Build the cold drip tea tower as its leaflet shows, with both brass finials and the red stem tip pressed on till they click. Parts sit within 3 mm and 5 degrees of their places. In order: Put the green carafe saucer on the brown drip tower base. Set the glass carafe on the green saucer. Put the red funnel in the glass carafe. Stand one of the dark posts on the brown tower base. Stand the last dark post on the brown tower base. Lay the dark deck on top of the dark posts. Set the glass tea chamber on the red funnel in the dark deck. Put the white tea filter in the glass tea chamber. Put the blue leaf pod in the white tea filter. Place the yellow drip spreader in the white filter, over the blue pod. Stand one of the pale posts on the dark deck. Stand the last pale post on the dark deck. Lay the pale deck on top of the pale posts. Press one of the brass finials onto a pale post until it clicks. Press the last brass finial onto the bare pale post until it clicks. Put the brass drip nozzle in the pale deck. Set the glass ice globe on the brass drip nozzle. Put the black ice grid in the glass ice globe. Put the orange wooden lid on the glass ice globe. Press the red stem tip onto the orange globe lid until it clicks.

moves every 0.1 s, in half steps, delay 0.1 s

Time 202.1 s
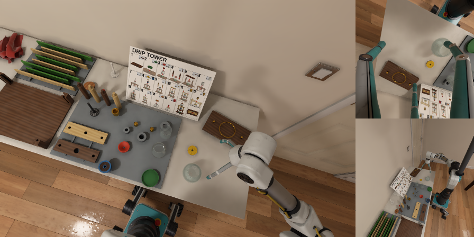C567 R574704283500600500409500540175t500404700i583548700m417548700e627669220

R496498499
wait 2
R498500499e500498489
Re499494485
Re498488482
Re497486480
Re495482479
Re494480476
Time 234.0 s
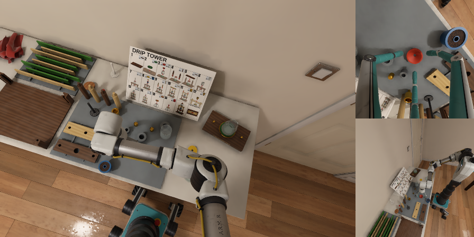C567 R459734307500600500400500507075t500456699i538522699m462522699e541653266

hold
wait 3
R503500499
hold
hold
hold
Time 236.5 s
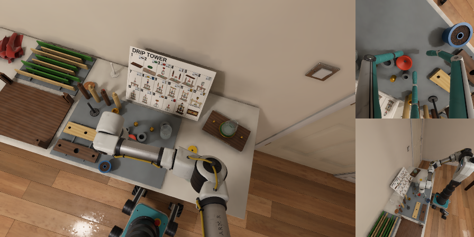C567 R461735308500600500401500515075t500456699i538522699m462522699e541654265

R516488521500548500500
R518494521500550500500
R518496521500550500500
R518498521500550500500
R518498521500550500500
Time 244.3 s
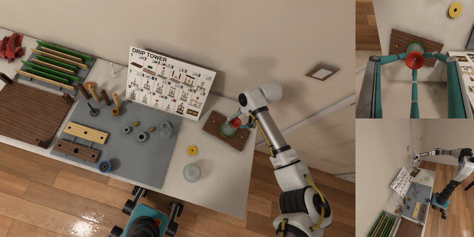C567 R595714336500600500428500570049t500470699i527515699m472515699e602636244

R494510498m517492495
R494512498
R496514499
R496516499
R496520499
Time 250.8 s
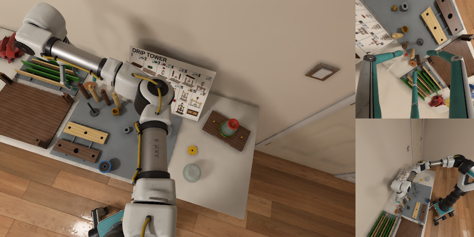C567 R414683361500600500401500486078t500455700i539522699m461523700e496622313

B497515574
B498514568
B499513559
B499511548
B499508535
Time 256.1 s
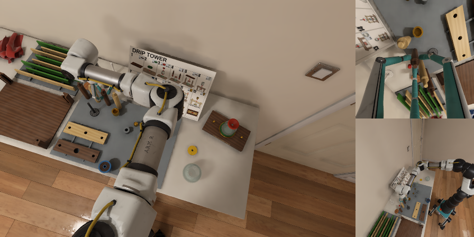C567 R433718367500600500404500472024t500483699i516509699m484509699e506629313

Rt500505498i493496497m507496497
Rt500510496i486492494m514491494
Rt500513495i483490493m518489493
hold
hold
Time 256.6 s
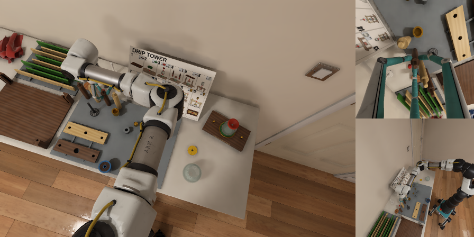C567 R433718367500600500404500472021t500485699i515509699m485509699e506629313

R500478496m517490493
R501456496
R501430498
R501418496
R499422497
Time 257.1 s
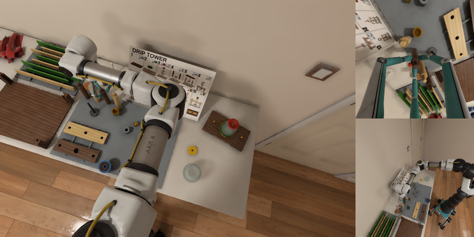C567 R433712367500600500404500472020t500485699i515509699m485509699e507628313

R500436496
R500458496
hold
hold
hold
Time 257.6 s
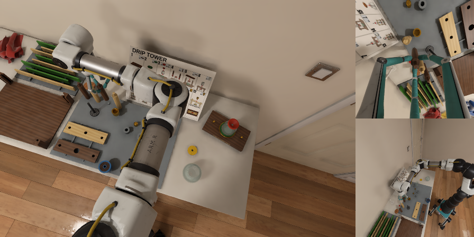C567 R433703367500600500404500472020t500485699i515509699m485509699e508624313

hold
R503470497500502500500
R510442495500504500500t500511496i483491493m518491493
R517404494500506500500
R523376489500508500500
R529358490500510500500e527452497
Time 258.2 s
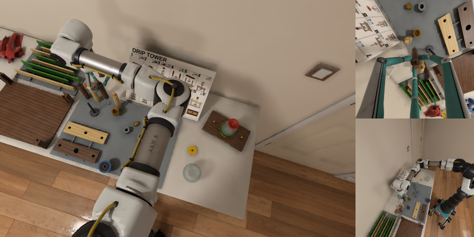C567 R434696367500600500403500474020t500485698i515509699m485509699e510622313

R536356488500512500500
R566386482500522500500
R598426472500532500500
R628462466500542500500
R642486463500546500500
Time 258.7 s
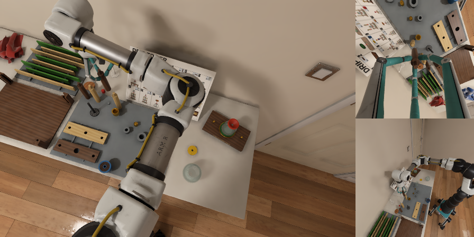C567 R443673365499600500401500485020t500485698i515509699m485509699e518614311

R649498461498550499500
R649504459498550499500
R651504460500550500500
R652504458500550500500
R652504458500552500500e597448399
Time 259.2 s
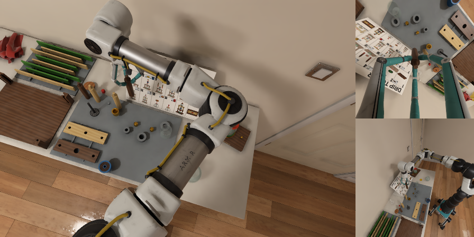C567 R472673358499600500401499517020t500485698i515509699m485509699e542605297

R651504460500552500500
R651504460500552500500
R651506460499550502500
R652506458500550500500
R651504460500550500500
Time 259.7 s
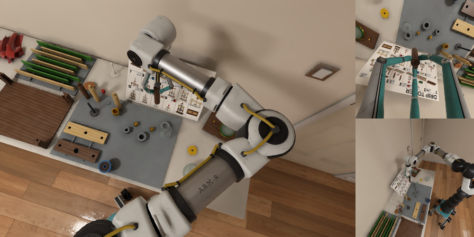C567 R501674351499600501413499549020t500485698i515509699m485509699e558595277

R651504460500552500500e543466407
R651504460500552500500e537474411
R651504460500552500500
R651506460500550500500
R651506460500550500500
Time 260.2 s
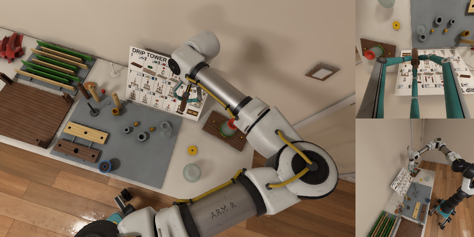C567 R531676344499600501435498576020t500485698i515509699m485509699e567588258

R651506460501550498500
R651506460501552498500e515494444
R651504460503552499500t500510497i482492493m519491492
R651504462502552501500
R651506462500550500500
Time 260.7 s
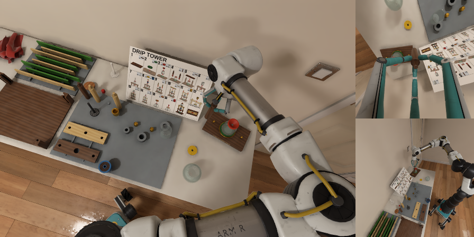C567 R560677337499600502464498593020t500485698i515509699m485509699e571584245

R651508462500550500500
R649510461501550498500
R644526462501550498500
R635546463501548498500
R618574469501542498500
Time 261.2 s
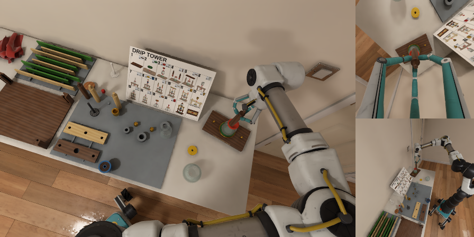C567 R590680330499600502497498600020t500485698i515509699m485509699e572584239

R599600475501534498500
R575616481501526498500e504572542
R557618485501518498500e501574543
R538602491501512498500e497564542
R524576492501508498500
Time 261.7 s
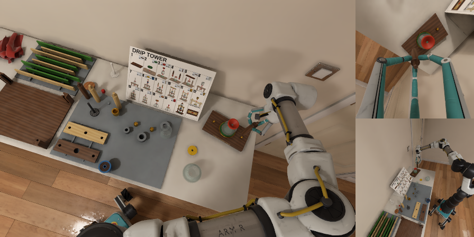C567 R609699325499600502520498598020t500485698i515509699m485509699e573593243

R510546495501506498500
hold
hold
hold
hold
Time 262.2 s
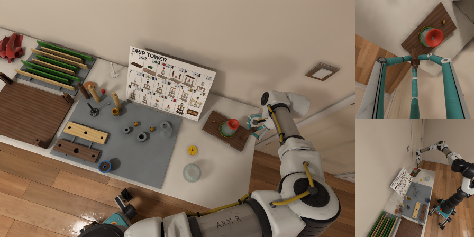C567 R613709324500600503524497597020t500485698i515509699m485509699e573598246

hold
hold
hold
R493496502
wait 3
R494498498
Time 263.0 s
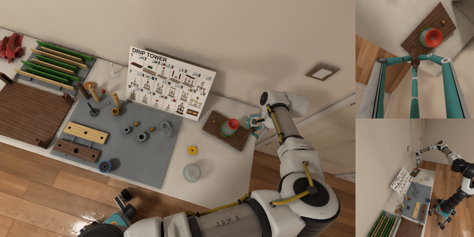C567 R613709325500600503524497597020t500485698i515509699m485509699e573598246

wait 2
R496502499
R498506499
R498510499
R500510500
R498510499t500509498i481493493
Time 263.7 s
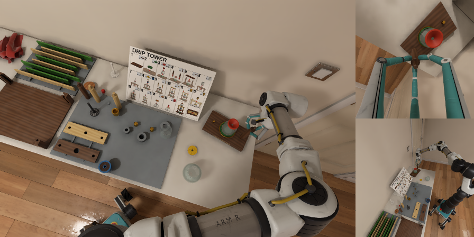C567 R613711325500600503524497597020t500485698i515509699m485509699e573599246

R498510499500500500500
R496508499
R496508499
R496510499
R496512499
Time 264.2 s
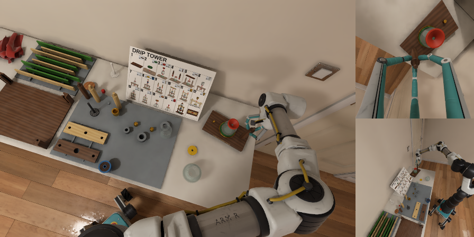C567 R613713325500600503524497597020t500485699i515509699m485509699e572600247

R496514499
R496512499
R496508499
hold
hold
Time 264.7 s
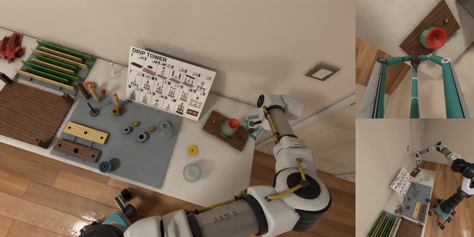C567 R613715325500600503524497597020t500485699i515509699m485509699e572601248

hold
Rt500505499i491496497m510496497
Rt500501500i500500501m500500501
Rt500499500i501500500m499500500
Rt500498500i501501500m499501500
Rt500498499i501501499m499501499
Rt500497500i502501500m498501500
Rt500491500i507504500m493504500
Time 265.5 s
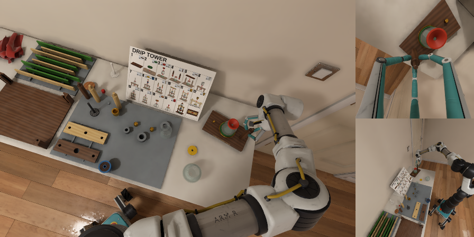C567 R613716325500600503524497597025t500482699i517510699m483510699e572602248

Rt500489500i508504500m492505500
Rt500492500
Ri503501500
R497484497
R497460497
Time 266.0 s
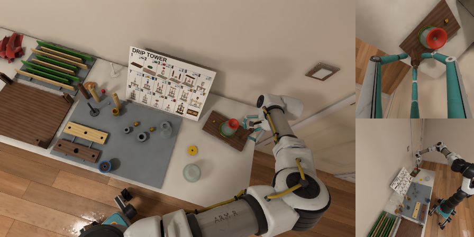C567 R613716325500600503524497597046t500471699i525515699m474515699e572602248

R494426498
R492392499
R471380504
R438388511
R402416521499498502500
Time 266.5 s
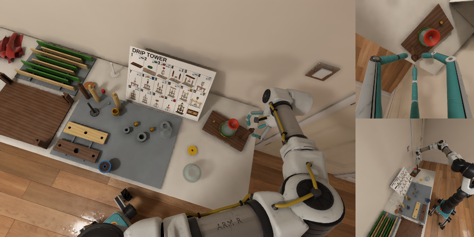C567 R612703325500600503524497597047t500471699i525515699m474515699e573595244

R374450528497496501500
R358478533
R351496534500496500500e494492523
R348502535500496500500
R346504535
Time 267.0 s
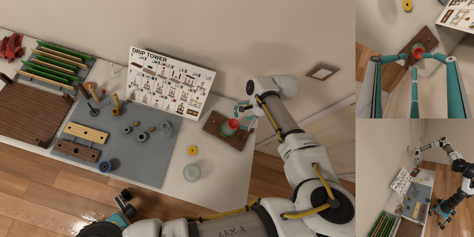C567 R590693330500600502522498597047t500471699i525515699m474515699e572587242

R346502535499496502500
R346504535
R346504535499496502500e486516561
R349504534500496500500
R346504535500496500500
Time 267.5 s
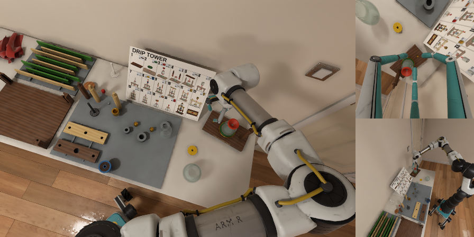C567 R561694337500600502520498598047t500471699i525515699m474515699e570586249

R347504533500496500500
R346504535
R349504534499496502500e469534583
R349504534e464538587
R349504534500496500500e458542589
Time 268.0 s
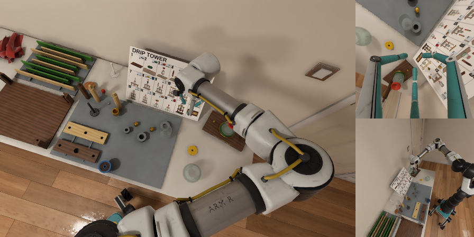C567 R532695344500600501518499598047t500471699i525515699m474515699e566589263

R347504533500496500500e454546590
R347504533500496500500
R349502534
R349504534500496500500
R350504532500496500500
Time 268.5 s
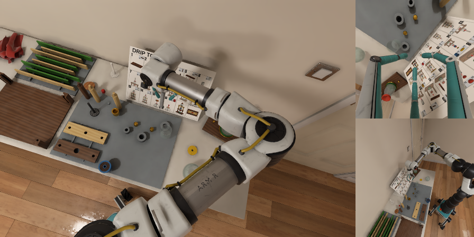C567 R503696351500600501515499599047t500471699i525515699m474515699e557598280

R349504534
R349504534500496500500
R350502532
R350502532500496500500
R350502532502496501500
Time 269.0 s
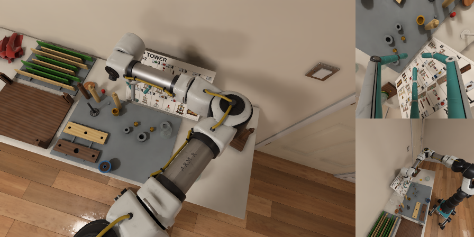C567 R474698358501600500513500599047t500471699i525515699m474515699e541608297

R350502532501496503500e388540567
R350502532
R351502532502496501500
R350504532
R350504532500496500500
